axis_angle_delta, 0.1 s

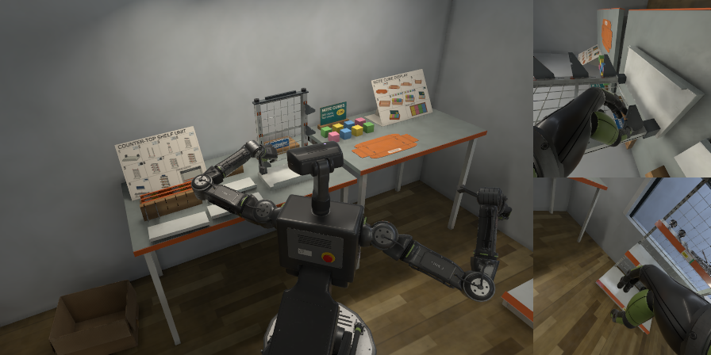R 289 -581 867, 7 -5 -100, 86 -50 8, 42, tips 15 18 124, 24 75 125, 6 75 125, -10 40 66, -21 39 59. L 513 401 879, 52 46 -72, -66 75 1, 22, tips 15 -28 124, 24 -65 125, 6 -66 125, -10 -41 65, -22 -39 60. Base. Camera -976 -238 1798, 78 34 -53, 36 -93 -7

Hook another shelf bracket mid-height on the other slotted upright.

right position: 0.0 0.0 0.0; thumb: 0.0 -0.1 0.0; middle: 0.0 0.1 0.0; ring: 0.0 0.0 0.0; little: 0.0 0.0 0.0
left position: -2.0 -1.3 2.8; rotation: -0.41 0.91 -0.03 0.1; gripper: 2.3; thumb: 0.0 0.0 0.0; index: 0.0 0.0 0.0; middle: 0.0 0.0 0.0; ring: 0.0 0.1 0.1; little: 0.0 0.0 0.0
base: 0.0 0.0 0.0
